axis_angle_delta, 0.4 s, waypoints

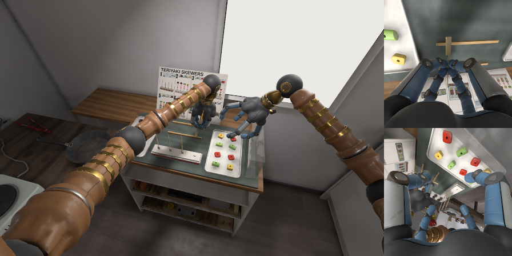R 719 -112 191, 9 54 -84, -95 29 9, 112, tips 0 -66 179, 66 0 179, 0 66 178, -66 0 178. L 830 54 77, 9 17 -98, -62 78 8, 8, tips 0 14 179, 14 0 179, 1 -14 179, -13 0 179. Base. Head 7 45. Camera 121 8 759, 70 9 -71, 12 -99 0

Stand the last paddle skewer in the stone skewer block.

right position: 0.0 0.0 0.0; gripper: 11.1; thumb: 0.0 0.0 0.0; index: 0.0 0.0 0.0; middle: 0.0 0.0 0.0; ring: 0.0 0.0 0.0
left position: -5.3 -0.6 4.6; rotation: -0.03 -1.00 0.08 24.7; gripper: 0.0; thumb: 0.0 -0.2 -0.1; index: -0.3 0.1 -0.2; middle: -0.1 0.2 -0.1; ring: 0.4 -0.1 -0.2
base: 0.0 0.0 0.0
